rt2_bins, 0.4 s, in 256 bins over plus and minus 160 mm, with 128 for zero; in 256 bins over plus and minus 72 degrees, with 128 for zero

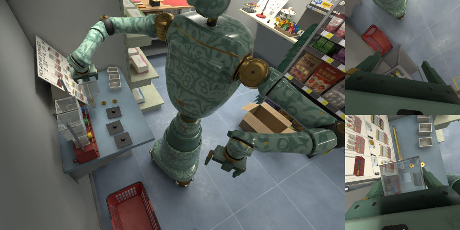R 415 -455 1041, -18 -46 -87, -94 34 1, 90. L 295 357 1025, 0 -1 -100, -34 94 -1, 110. Base. Camera 679 347 1680, -52 -37 -77, -68 73 10

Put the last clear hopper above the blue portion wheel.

0 178 146 136 128 128 128 71 128 128 128 128 128 128 0 128 128 128
